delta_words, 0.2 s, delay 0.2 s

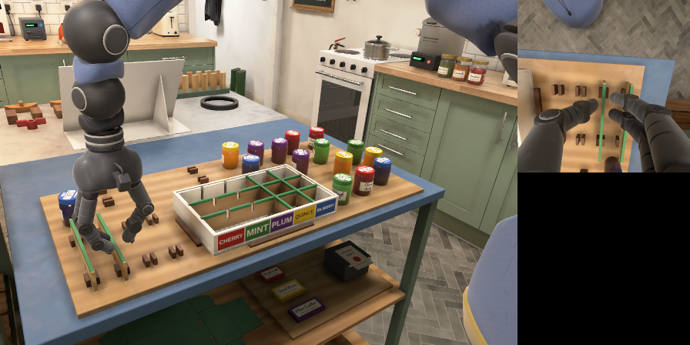R -242 431 607, 0 100 0, -83 0 -55, 17, tips 0 -20 177, 15 19 178, -15 19 178. Base. Camera 525, 2 43 90, 100 -5 0

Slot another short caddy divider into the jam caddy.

R left 1 down 35 tipaway 0 close 9t500502499i500498500m500498500 B500500500
